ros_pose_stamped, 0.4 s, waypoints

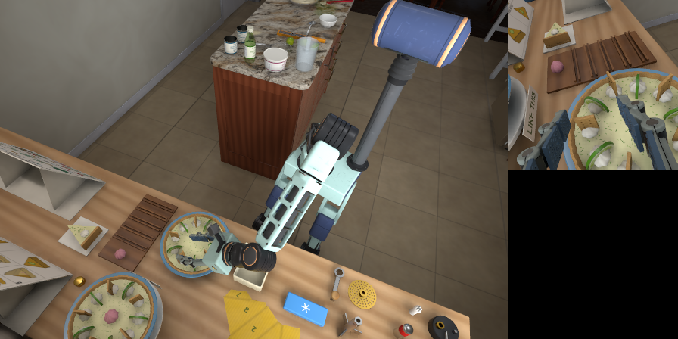R 614 -127 121, 17 -79 -59, -98 -21 -1, 62. Base. Camera 806 234 979, -51 -35 -78, -60 80 3
pose: {position: {x: 0.6137, y: -0.1269, z: 0.1215}, orientation: {x: 0.692, y: -0.562, z: 0.354, w: 0.284}}
gripper: {position: 0.0623}
base: {forward: 0.0000, left: 0.0000, turn_left: 0.000}

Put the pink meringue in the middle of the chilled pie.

pose: {position: {x: 0.6443, y: -0.1836, z: 0.1148}, orientation: {x: 0.800, y: -0.391, z: 0.410, w: 0.197}}
base: {forward: -0.0001, left: 0.0001, turn_left: 0.000}
